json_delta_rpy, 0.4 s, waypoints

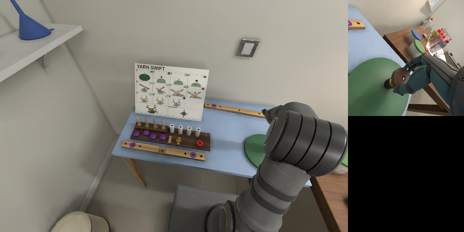R 419 -247 113, 1 -1 -100, 7 -100 1, 48, tips 13 7 105, 18 67 105, 3 68 105. Base. Camera 16 171 683, 64 11 -76, 17 -99 0

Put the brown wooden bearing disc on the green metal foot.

{"arm": {"position": {"x": -0.4, "y": 0.1, "z": -33.9}, "rotation": {"roll": 0.4, "pitch": 0.6, "yaw": 0.1}, "grip": 0.42, "thumb": {"thumb_x": 0.3, "thumb_y": 13.5, "thumb_z": -1.1}, "index": {"index_x": -0.7, "index_y": -9.4, "index_z": -1.0}, "middle": {"middle_x": 0.0, "middle_y": -4.6, "middle_z": -0.8}}, "base": {"forward": -0.1, "left": -0.1, "turn_left": 0.0}}
